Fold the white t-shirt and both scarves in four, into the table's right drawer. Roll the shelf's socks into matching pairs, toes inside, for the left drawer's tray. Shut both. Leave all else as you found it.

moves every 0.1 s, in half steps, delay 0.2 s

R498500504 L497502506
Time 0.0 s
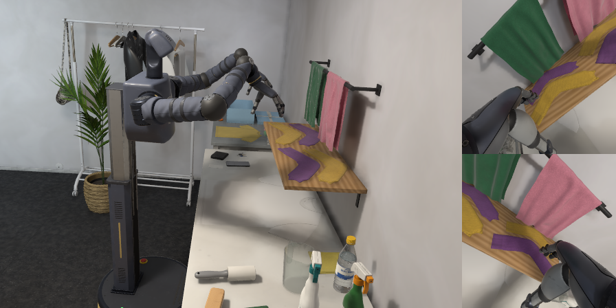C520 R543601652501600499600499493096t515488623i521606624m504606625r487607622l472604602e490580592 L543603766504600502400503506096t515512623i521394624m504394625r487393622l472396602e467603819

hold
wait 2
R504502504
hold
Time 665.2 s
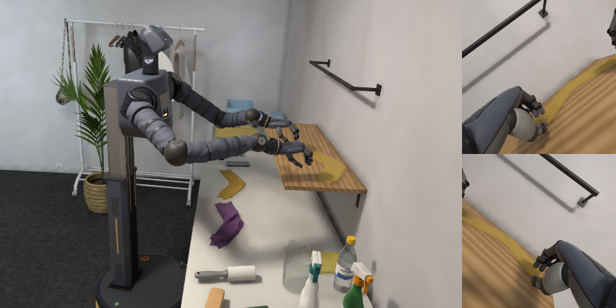C520 R585640611558581513579441517011t515534625i521559626m504560625r487559622l472562609e465617579 L584640680558580488421560516012t515467625i521441626m504440625r487440622l473439609e498642762

R576512507500500502500t500503500i500498500m500497500e547488551 L572518507502500502500t501485495i499509497m500504498
R570514505500502502500t500505499i500497500m500499500r500496500l500496500 L566520506502500502500t500495500i500505500m500505500r500506500l500504500
R554516507498502502500t501512496i499493498m501496499r500496500l500496500 L552520505500500502500i500503501m500504500r500506500l500505500
R537518508t499502501i500496500m500496500r500495500l500495500 L538518504500500502500t500501502i500503501m500503501
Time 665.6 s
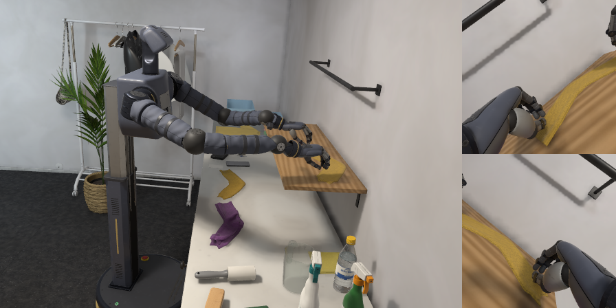C520 R603642611556582513580443517002t516539624i521556625m504557625r487556622l472558609e479612594 L600642680557582489420558516000t515458623i521447625m504444624r487444622l473442609e502636756

R517522510500500502500t499499502 L520520504500500502500t500498500i500503499m499500500l500503500
R501524508t500499502i500497501m500497501 L508520503t501488496i499508497m500504499
R493524505t500503499i500497499m500499500 L502524504t503476489i499513494m500507497
R491524505t502515494i499491496m500496498 L500524502t502482493i499508496m500505498
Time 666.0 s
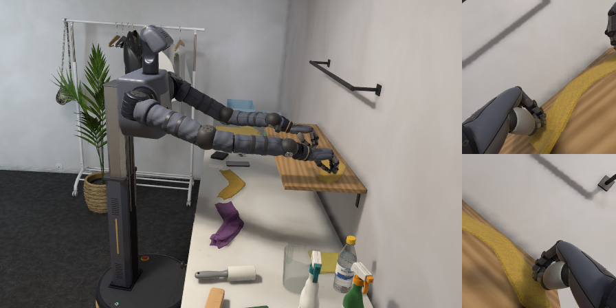C520 R609646611555583512581443517000t515541625i521553626m504553625r487551622l472553609e485614606 L605646680556582489419557517000t514460625i521451625m504447625r487449622l473447609e503635753

R493522507t503527488i499484493m500493497 L500524502t502493498i500502499m500501500
R495520508t503519492i499488495m500495498 L500522504t502498500i500499500m500500501
R495514508t502508497i499493498m501498500r500496500l500497500 L499516506t502498499i500504499r500504500l500503500
Rt503515493i496489496m501496498l500496500 Lt503486495i498512496m501504498l500504500
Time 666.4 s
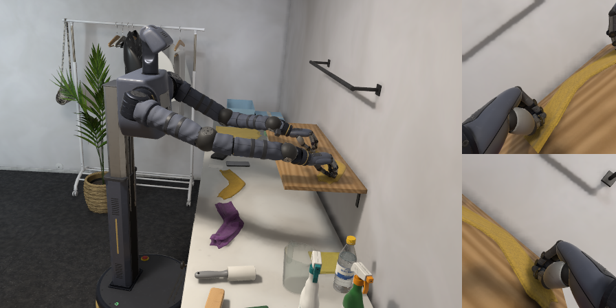C520 R609651611555582512581443517000t514548622i524551625m503551625r487551622l472553609e485616608 L605650680556582489420557517000t514456624i522448626m504449625r487449622l473447609e502636752

Rt506526485i497482491m501492496 L502512504t504475488i497519492m501508496l500504500
Rt505527484i497480490 Lt505469483i497522490m501509495
Rt506526485
R493504505 Lm501509495
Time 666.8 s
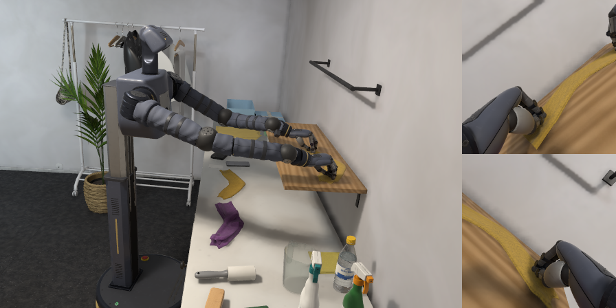C520 R609651611555582512581443517000t513550621i521551625m503551625r487547622l472549609e486617609 L605651680556582489420557516000t513452622i522450626m504449625r487453622l472451609e502637752

R489504505 L498506504500500502500
R483504504500500502500 L494506503i497520490
R480502504 L488506503500500502500
R473502505500500504500 L482506502
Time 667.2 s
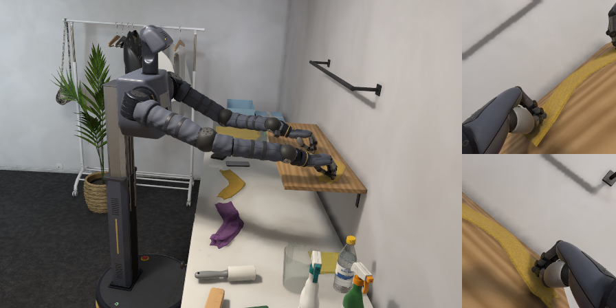C520 R608651611555582512581443517000t513551621i521551625m503552625r487547622l472549609e484617606 L604651680555582489419557517000t513451622i522450625m506448625r487453622l473451609e502637752

R467502507 L478506502500500502500
R463502508e459496424 L476506504
R459502510500500502500e459494426 L472506503500500502500
R457504510500500504500i498482491e456496431 L472506503
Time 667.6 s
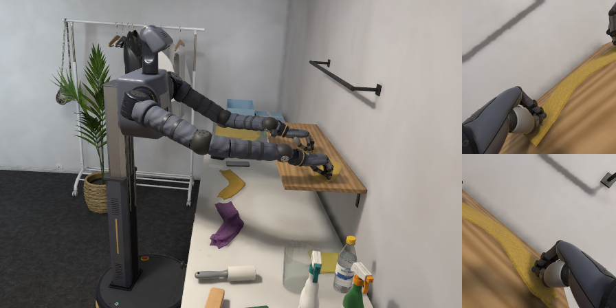C520 R603651611555583512581444518000t513551621i521551625m503551625r487547622l472549609e480615597 L599651680555583489419556517000t513451622i522450626m506448625r487453622l473451609e500639755

R469504513e463504450 L482506502500500502500
Re473508467
R489504513
hold
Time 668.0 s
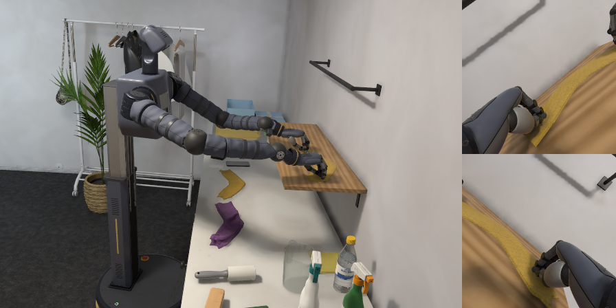C520 R598651611554584512582445518000t513551621i521551625m503552625r487547622l472549609e477614591 L595651680554583489418555517000t513451622i522450626m506448625r487453622l473451609e499641757

hold
R469504513 L480506502
R447506513e444502432 L458506502500500502500e498508484
R435506510500500502500e437510430 L447506503
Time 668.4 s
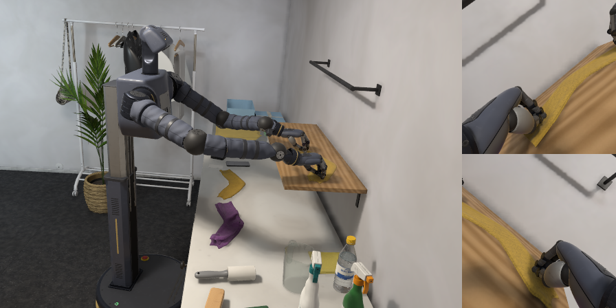C520 R597651611553584512582445518000t513551621i521551625m503552625r487547622l472549609e475614589 L594651680554583489418555517000t513451622i522450626m506448625r487453622l473451609e498642758

R437508510500500502500e438514438 L447506503
R443508511 L454506502500500502500
R449508511 L459506504
R455506510 L461506504
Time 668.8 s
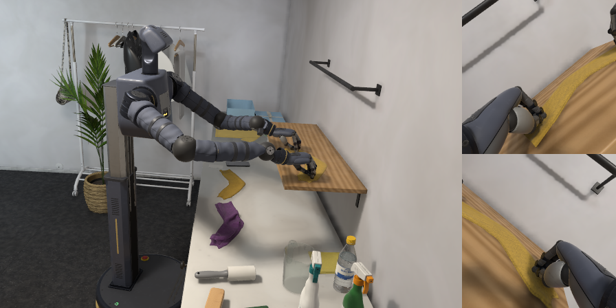C520 R585651610553584511582445517000t513551621i521551625m503552625r487547622l472549609e466618580 L583651680554584489418555517000t513451622i522450626m506448625r487453622l473451609e495645762

R457506508500500504500 L462506502
R459506508 L466508503502500502500
R463506506 L468508503
R467506507 L472508503
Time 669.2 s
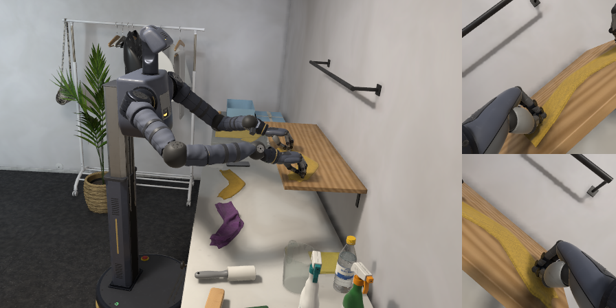C520 R576651610553584511583446517000t513551621i521551625m503552625r487547622l472549609e458621575 L574651680553584489418555517000t513451622i522450626m506448626r487453622l473451609e493648764

R471506507 L476508504500500502500
R475506508 L478506504
R477506506 L482508502500500504500e509498465
R481506506 L486508503
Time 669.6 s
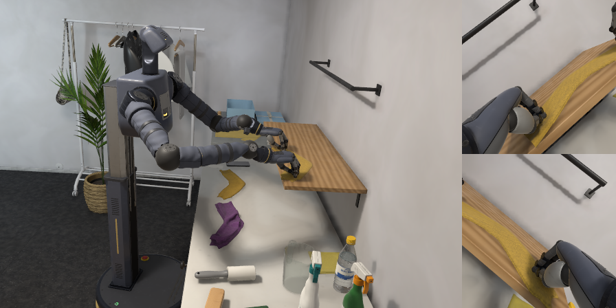C520 R570651610553584511583446517000t513551621i521551625m503552625r487547622l472549609e453622572 L568651680553584490418554517000t513451622i522450626m506448626r487453622l473451609e491650766

R485506507498500502500 L488508503
R489506507 L490508503
R491506505500500504500 L494508503
hold
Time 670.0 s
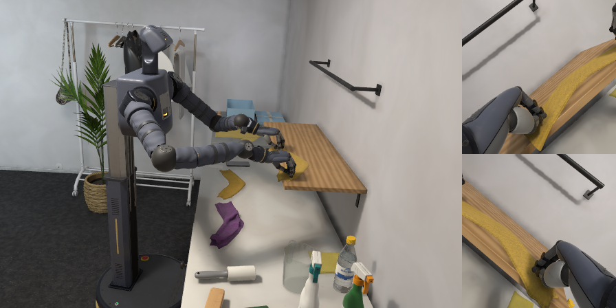C520 R566651610552585510583447517000t513551621i521551625m503552625r487547622l472549609e451623571 L565651680552585490417553517000t513451622i522450626m506448626r487453622l473451609e490650767

L500508504500500502500
R499506506500498500500 L502506502
R499502508t506524486 L502504502t506474485
R499494508t505516492i499488494m501494497r500502500l500502500 L502494502500500500500t505482491i498515493m499507496r500498500l500497500
